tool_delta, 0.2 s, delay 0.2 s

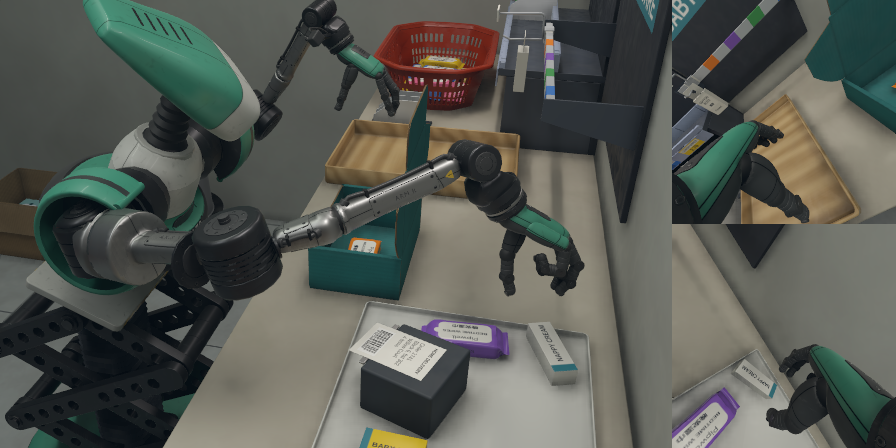R 285 599 867, 1 99 -16, 99 0 11, 56, tips 15 12 124, 24 82 125, 6 82 125, -10 40 66, -21 39 60. L 63 568 1497, 0 100 0, -97 0 24, 96, tips 15 12 123, 21 -106 124, 4 -106 125, -13 -107 122, -28 -104 102. Base. Camera 1521, 0 50 87, 100 0 0

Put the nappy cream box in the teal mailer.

R502547526499499500501t500500500i500500500m500500500r500500500l500500500 L500500500500500500500 B500500500
